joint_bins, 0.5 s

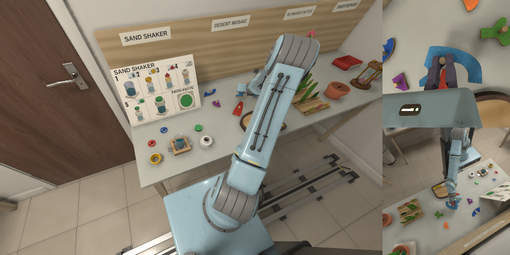R joints 48 43 5 101 108 14 46, 561 -422 81, 64 -28 -72, -39 -92 1, 12. Torso joints 469. Base. Camera 10 157 649, 57 -22 -79, -37 -93 0

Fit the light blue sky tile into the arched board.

186 117 141 156 19 191 114 31 128 128 128 128
